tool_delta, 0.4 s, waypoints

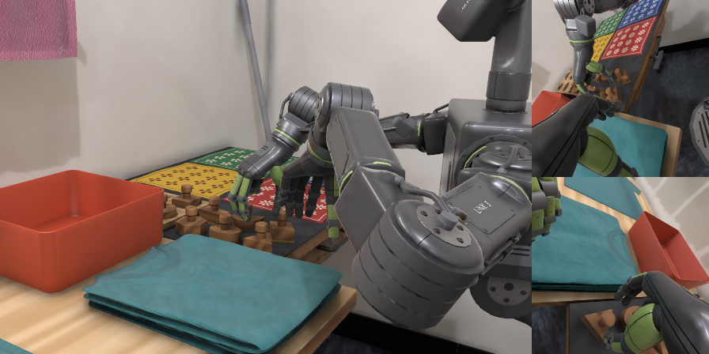R -2 360 1030, 0 100 -1, -91 0 -41, 48, tips 15 15 125, 24 78 125, 7 78 125, -10 40 66, -21 39 59. L 91 309 842, 0 100 0, 29 0 -96, 96, tips 15 12 123, 21 -106 124, 4 -106 125, -13 -107 122, -28 -104 102. Base. Camera 1201, 1 27 96, 100 -2 0

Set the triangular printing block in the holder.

R501499529500500500501t500499500i500500500r500500500l500500500 L500500500
